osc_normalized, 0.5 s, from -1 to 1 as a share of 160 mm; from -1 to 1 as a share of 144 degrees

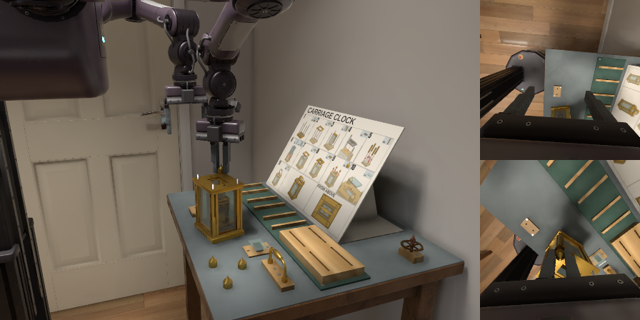R 381 49 151, 0 0 -100, 79 -61 0, 15. L 330 231 222, 0 0 -100, 100 1 0, 91. Base. Camera 168 -739 411, 30 91 -28, 95 -32 0

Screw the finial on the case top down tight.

[-0.005, 0.002, -0.001, 0.000, 0.000, -0.135, 1.00, 0.000, 0.000, 0.000, 0.000, 0.000, 0.000, -0.66, 0.000, 0.000, 0.000]
